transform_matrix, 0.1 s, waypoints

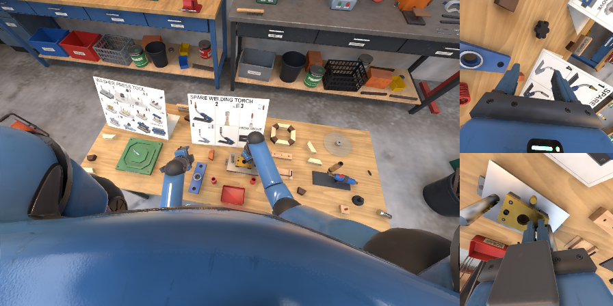R 474 -36 65, 0 0 -100, 67 -74 0, 9. L 421 282 137, 63 12 -77, 71 31 63, 65. Base. Camera 91 11 923, 43 7 -90, 17 -99 0
right matrix: 0.738 0.674 -0.001 0.474 0.674 -0.738 -0.001 -0.036 -0.001 0.000 -1.000 0.065; gripper: 0.009
left matrix: -0.320 0.709 0.629 0.421 0.941 0.315 0.124 0.282 -0.110 0.631 -0.768 0.137; gripper: 0.065
base: 0.000 0.000 0.000

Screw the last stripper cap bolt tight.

right matrix: 1.000 0.015 0.000 0.476 0.015 -1.000 0.001 -0.041 0.000 -0.001 -1.000 0.065; gripper: 0.000
left matrix: -0.318 0.708 0.630 0.421 0.942 0.313 0.122 0.281 -0.111 0.632 -0.767 0.137
